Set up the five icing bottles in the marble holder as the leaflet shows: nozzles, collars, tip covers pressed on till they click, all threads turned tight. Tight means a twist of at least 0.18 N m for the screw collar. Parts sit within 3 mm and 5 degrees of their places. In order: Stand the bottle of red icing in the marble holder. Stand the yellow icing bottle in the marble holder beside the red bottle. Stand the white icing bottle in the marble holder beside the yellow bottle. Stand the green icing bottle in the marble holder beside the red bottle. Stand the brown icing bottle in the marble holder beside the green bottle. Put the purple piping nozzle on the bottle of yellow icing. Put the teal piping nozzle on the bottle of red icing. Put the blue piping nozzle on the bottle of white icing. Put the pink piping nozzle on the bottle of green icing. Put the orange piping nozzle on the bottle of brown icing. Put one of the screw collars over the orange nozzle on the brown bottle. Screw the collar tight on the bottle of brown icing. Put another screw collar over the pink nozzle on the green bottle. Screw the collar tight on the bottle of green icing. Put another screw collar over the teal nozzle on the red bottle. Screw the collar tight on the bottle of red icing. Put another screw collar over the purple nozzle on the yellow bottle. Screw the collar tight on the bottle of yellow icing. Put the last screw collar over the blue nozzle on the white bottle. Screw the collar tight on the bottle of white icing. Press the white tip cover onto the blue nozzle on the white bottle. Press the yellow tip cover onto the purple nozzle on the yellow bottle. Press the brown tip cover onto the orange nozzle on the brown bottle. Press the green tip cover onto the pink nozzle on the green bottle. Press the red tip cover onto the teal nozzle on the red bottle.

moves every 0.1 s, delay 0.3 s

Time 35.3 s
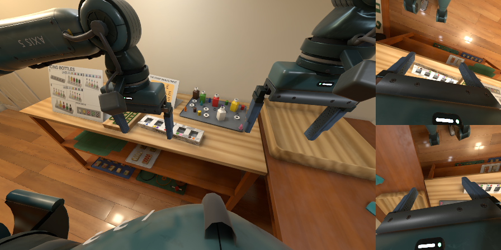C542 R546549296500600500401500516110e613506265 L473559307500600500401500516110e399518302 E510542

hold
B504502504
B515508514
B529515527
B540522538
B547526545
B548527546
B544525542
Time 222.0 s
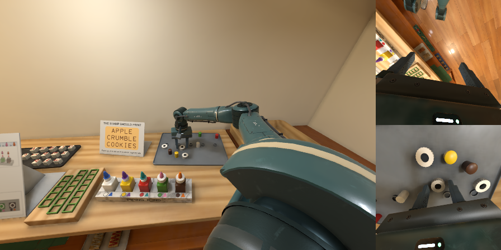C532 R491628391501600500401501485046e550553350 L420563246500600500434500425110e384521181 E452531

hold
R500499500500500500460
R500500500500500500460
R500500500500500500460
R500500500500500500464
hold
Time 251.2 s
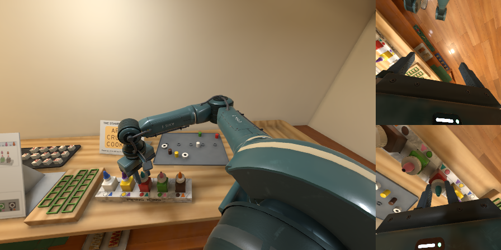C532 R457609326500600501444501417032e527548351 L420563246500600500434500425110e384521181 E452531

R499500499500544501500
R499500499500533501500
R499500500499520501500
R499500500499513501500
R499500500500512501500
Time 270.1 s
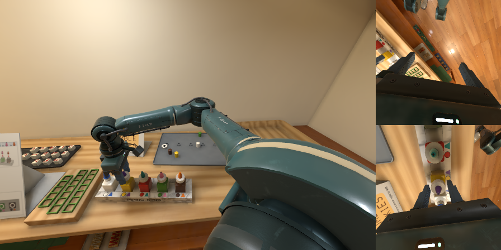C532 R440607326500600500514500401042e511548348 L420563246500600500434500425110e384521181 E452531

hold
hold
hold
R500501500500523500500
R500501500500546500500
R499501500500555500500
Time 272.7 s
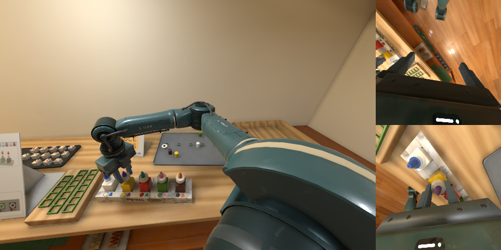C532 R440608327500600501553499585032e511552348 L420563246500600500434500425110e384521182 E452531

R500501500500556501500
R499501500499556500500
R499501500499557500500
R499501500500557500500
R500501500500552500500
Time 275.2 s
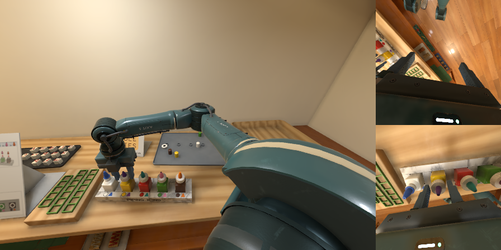C532 R440608326500600501598500521042e511553348 L420563246500600500434500425110e384521181 E452531

R500500500500444500500e501493501
R500500500500444500500
R500500500501444500500
R500500500500444500500
R500500500500444500500
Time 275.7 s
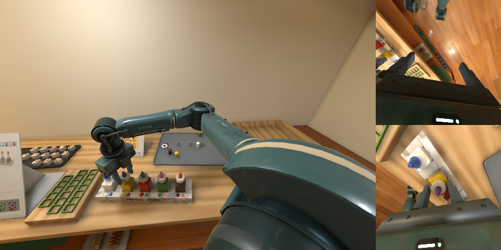C532 R440608326500600500532500595042e511552348 L420563246500600500434500425110e384521181 E452531

R500500500500444500500
R500500500500444500500
R500500500500444500500
R500500500500444500500
R500500500500444500500
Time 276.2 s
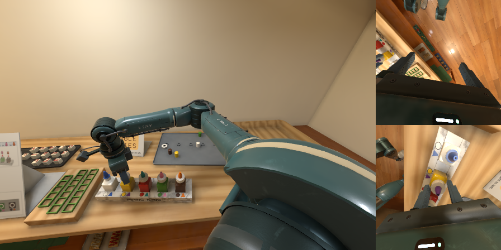C532 R440608327501600501435500576042e511550348 L420563246500600500434500425110e384521181 E452531

R500500500500445500500
R500500500500444500500
R500500500500444500500e499495500
R500500500500444500500
R500500500500444500500
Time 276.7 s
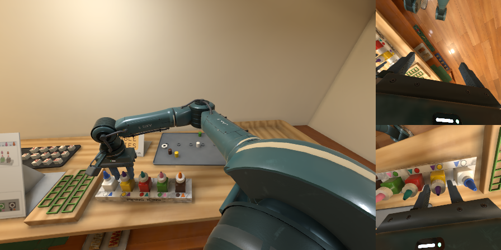C532 R440608327500600501400500493042e511550348 L420563246500600500434500425110e384521181 E452531

R500500500500444500500
R500500500500444500500
R500500500500448500500
R500500500500467500500
R500500500500488500500
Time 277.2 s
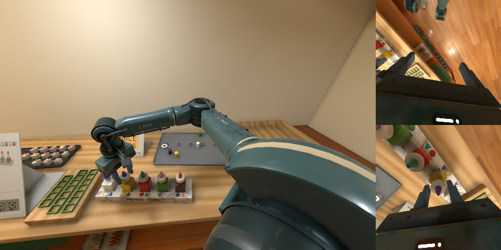C532 R440608326500600500465500406042e511549348 L420563246500600500434500425110e384521181 E452531

hold
R500500500500500500460
R500500500500500500460
R500500500500500500464
hold
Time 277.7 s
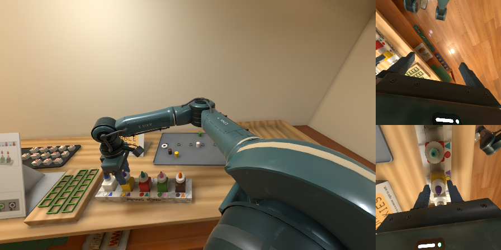C532 R440608326500600500514500401042e511549348 L420563246500600500434500425110e384521181 E452531

hold
hold
R500500500500523500500
R500500500500546500500
R500501500500556500500
R500501500500556500500e500499500
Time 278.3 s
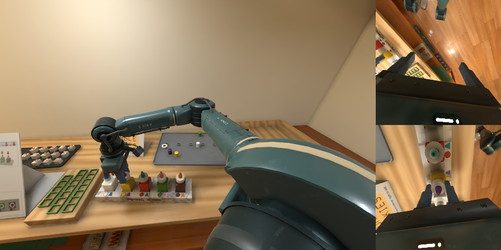C532 R440608326500600500514500401032e511549348 L420563246500600500434500425110e384521181 E452531

R500501500500556500500
R500501500499556500500
R500501499499556500500
R500501499500556500500
R500501499500556500500
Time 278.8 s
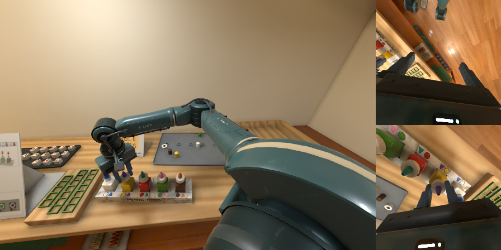C532 R440608327500600501428501431032e511549348 L420563246500600500434500425110e384521182 E452531

R499501500499555500500
R499501500499556500500e500500500
R499501499499557500500
R499501499500556500500
R499501499500556500500
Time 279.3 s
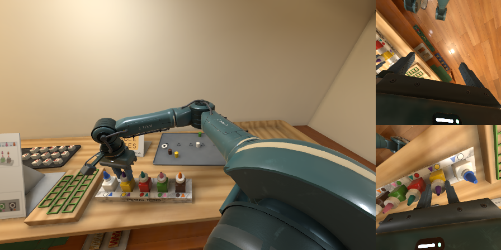C532 R440608327500600501403500526032e511551348 L420563246500600500434500425110e384521181 E452531

R499501500500555501500
R500501500500556501500
R500501500499556501500
R499501500499556500500
R499501500500556500500e499498500
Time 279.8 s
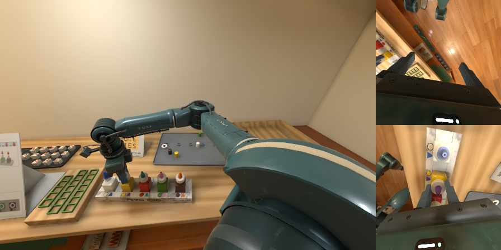C532 R440608327501600501474499596032e511551348 L420563246500600500434500425110e384521181 E452531

R499501500500556500500
R499501500500556501500
R499501500500556501500
R499501500499556501500
R499501500499556500500
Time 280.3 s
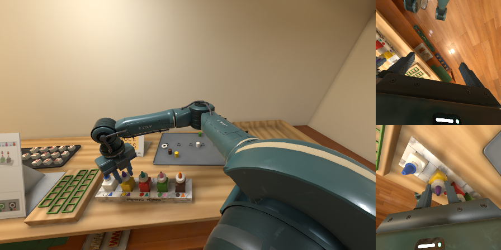C532 R440608327501600501570499572032e511552348 L420563246500600500434500425110e384521182 E452531

R499501500500556500500
R499501500500556501500
R500501500500556501500
R500501500500552500500
R500501500500533500500
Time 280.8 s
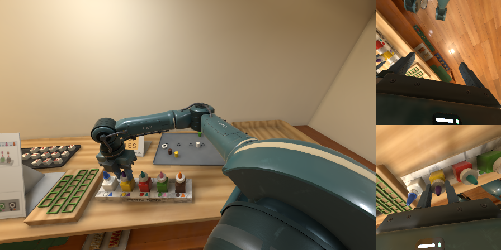C532 R440608326501600501597499477032e511554348 L420563246500600500434500425110e384521182 E452531

R500501500500512500500
hold
hold
R500501500500500500510
hold
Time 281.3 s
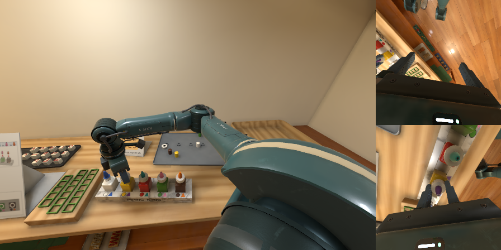C532 R440608326501600501559500420032e511555348 L420563246500600500434500425110e384521182 E452531

hold
hold
R500499500500496500500
R500499500500478500500
R500500500500458501500
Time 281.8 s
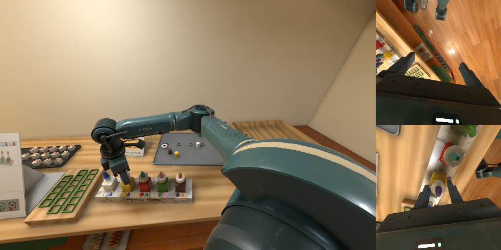C532 R440609326501600501559500419042e511555348 L420563246500600500434500425110e384521181 E452531

R500500500500448501500e501494501
R500500501500446500500
R500500501500446500500
R500500500500446500500
R500500500501445500500
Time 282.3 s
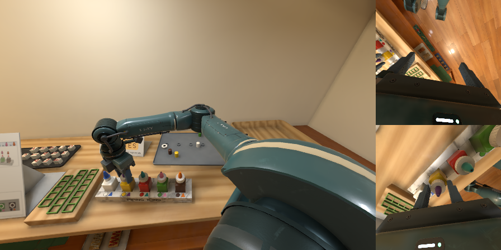C532 R440609326500600500587500450042e511554348 L420563246500600500434500425110e384521181 E452531

R500500500501445500500
R500500500500445500500
R500500500500446500500
R500500500500446500500
R500500500500445500500
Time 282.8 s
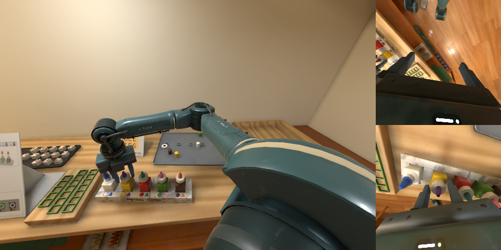C532 R440609327500600501589499546042e511553348 L420563246500600500434500425110e384521181 E452531

R500500500500445500500
R500500500500446500500e499495500
R500500500500446500500
R499499500500446500500
R500500500500446500500
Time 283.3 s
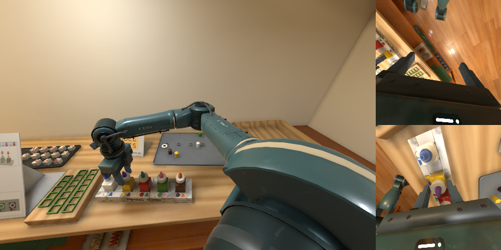C532 R440609327500600501508499600042e511552348 L420563246500600500434500425110e384521181 E452531

R500500500500446500500
R500500500500445500500
R500500500500445500500
R500500500500446500500
R500500500500446500500
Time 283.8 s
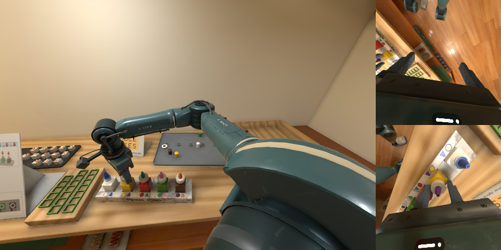C532 R440609326500600501421500561042e511551348 L420564246500600500434500425110e384521181 E452531

R500500500500446500500
R500500500500445500500
R500500500500446500500e499496500
R500500500500446500500
R500500500500446500500
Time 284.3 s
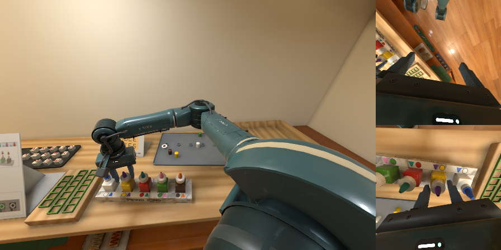C532 R440609326500600501410500456042e511551348 L420563246500600500434500425110e384521181 E452531

R500500500500449500500
R500500500501468500500
R500500500501488500500
hold
R500500500500500500460
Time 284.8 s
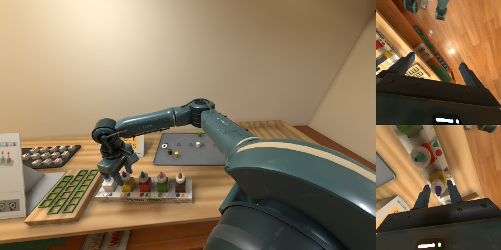C532 R440609326500600500487500401042e511549348 L420563246500600500434500425110e384521181 E452531

R500500500500501500460
R500500500500500500461
hold
hold
hold
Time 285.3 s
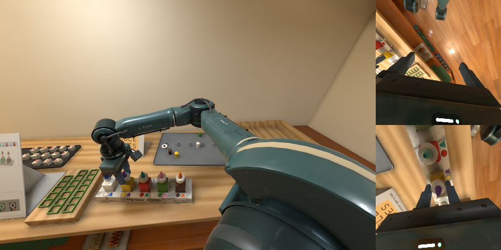C532 R440609326500600501498501400033e511549348 L420563246500600500434500425110e384521181 E452531

R500500500499521500500
R500500500499541500500
R500500500500549500500
R500500500500550500500
R500500500500550500500e499497500
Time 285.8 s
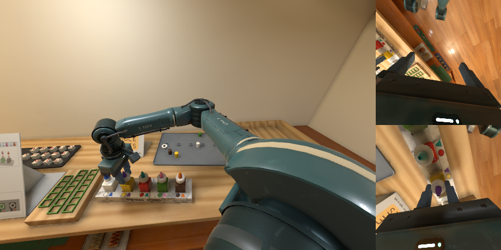C532 R440609327500600501478501402032e511549348 L420563246500600500434500425110e384521181 E452531

R500500500499550500500
R500500500499549501500
R500500499500550501500
R500500499500550500500
R499500500500549500500
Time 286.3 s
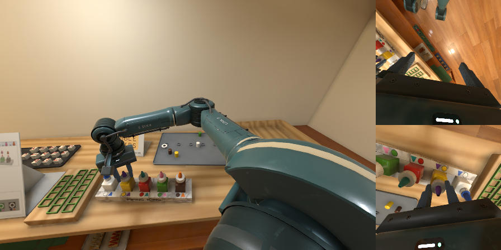C532 R440608327501600501409501458032e511549348 L420563246500600500434500425110e385521181 E452531

R499501500500549501500
R499501500500547501500
R499500500500535501500
R499500500500521501500
R499500500500513501500
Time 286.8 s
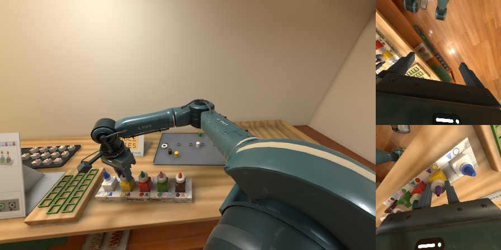C532 R440609327501600501408500538032e511550348 L420563246500600500434500425110e384521182 E452531

R499500500500512501500
R499500500500512501500
R499500500500512501500
R499500500500512501500
R499500500500512500500
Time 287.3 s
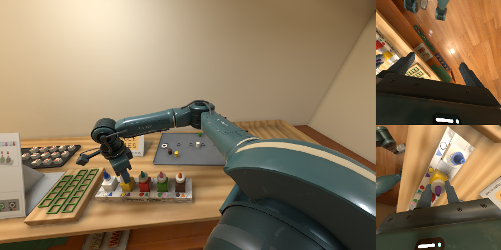C532 R440609326501600501434500575032e511551348 L420563246500600500434500425110e384521181 E452531

R499500500500509500500
R500500500500506501500
R500500501500504501500
R500500501500504500500
R500500500500505500500
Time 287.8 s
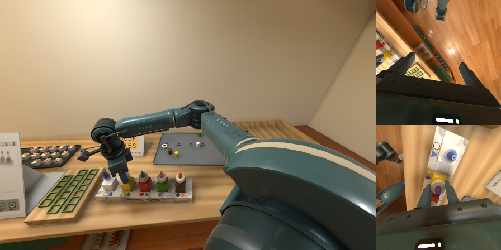C532 R440609326501600501449500586032e511551348 L420563246500600500434500425110e384521182 E452531

R500500500501505500500
R500500500500507500500
R500500500500510500500
R500500500500509500500
R500500500500507500500
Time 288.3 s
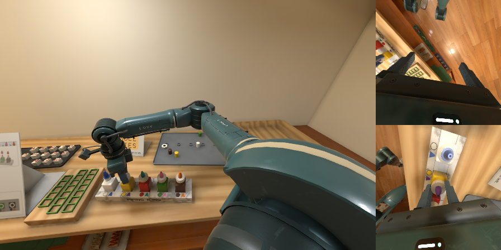C532 R440609326500600501456499590032e511551348 L420563246500600500434500425110e384521181 E452531

R500500500500498500500
hold
hold
hold
hold
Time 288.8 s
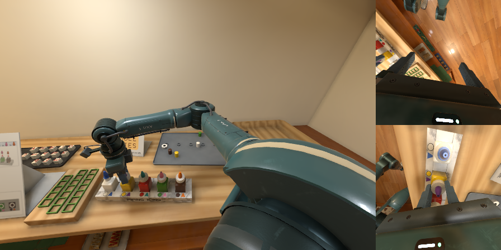C532 R440609326500600501462499592031e511552348 L420563246500600500434500425110e384521181 E452531

R500500500500500500512
hold
hold
hold
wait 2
R500488500
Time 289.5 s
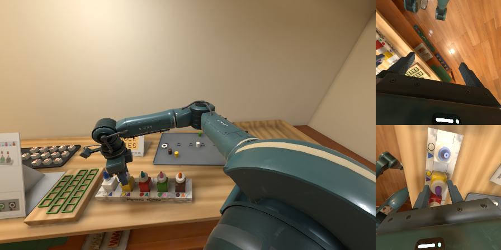C532 R440609326500600501462499592044e511552348 L420563246500600500434500425110e384521181 E452531

R501475500
R502468503
R503469507500499500500
R506472518500497500500
R511475530500496499500
R515480541500494499500
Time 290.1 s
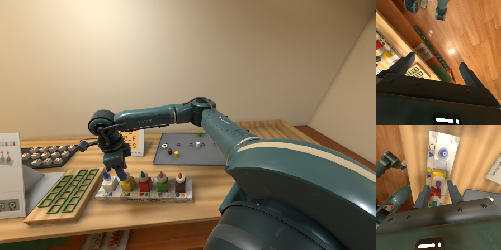C532 R440600327500600501462499592043e512548349 L420563246500600500434500425110e384521182 E452531

R517486547500493500500
R517493545500493500500
R516499541500494500500
R514511537500495500500
R513521535500495500500
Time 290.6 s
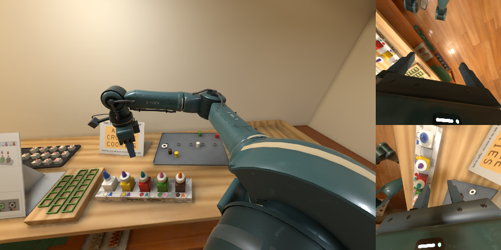C532 R445589341500600501455499589043e520543350 L420563246500600500434500425110e384521182 E452531

R512522534501495500500
R513518535501495500500
R515513540500495500500
R517513546500494500500
R517518548501493500500
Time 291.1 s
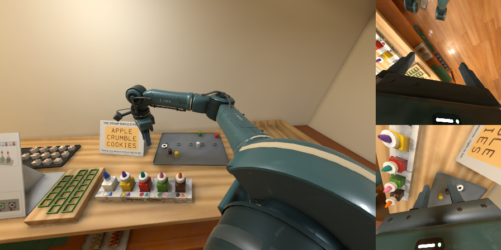C532 R454594364500600500445500583043e527546351 L420563246500600500434500425110e384521181 E452531

R516525544501493499500
R513532534500495500500
R508535523500497500500
R504531512501498500500
R501522504
